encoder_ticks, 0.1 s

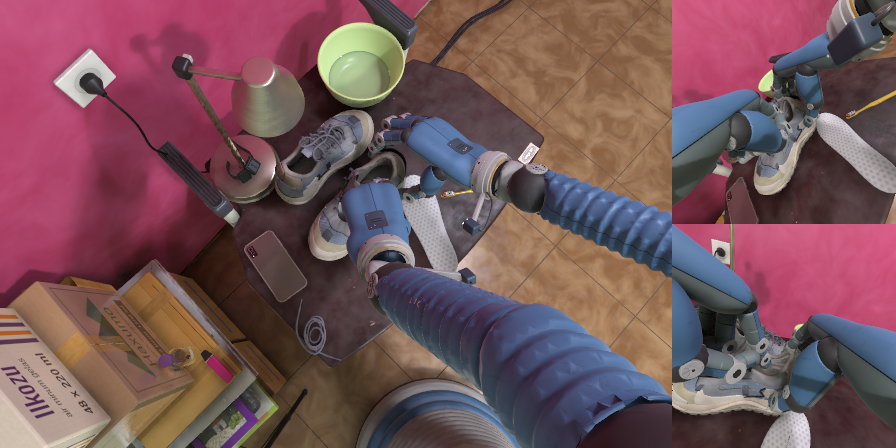R joints 89 -8 40 49 62 -8 -93, 837 237 98, 1 46 -89, 82 51 27, 86, tips 27 18 198, 37 128 199, 7 131 200, -22 131 194. L joints 124 -15 -9 111 -2 24 27, 706 273 127, 4 0 -100, -98 -20 -4, 0, tips 56 -123 152, 49 -169 198, 9 -64 103, -18 -60 95. Torso joints 325. Camera 509 354 1019, 22 1 -98, 0 -100 -1
3057,1960,2503,2605,2749,1962,985,86,27,18,198,37,128,199,7,131,200,-22,131,194,3460,1878,1945,3308,2020,2318,2352,0,56,-123,152,49,-169,198,9,-64,103,-18,-60,95,325

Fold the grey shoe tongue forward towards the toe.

3056,1961,2504,2606,2749,1962,984,81,27,21,198,37,130,199,7,130,200,-22,126,194,3460,1878,1945,3309,2022,2319,2350,0,56,-124,151,50,-175,194,9,-64,103,-18,-61,94,325
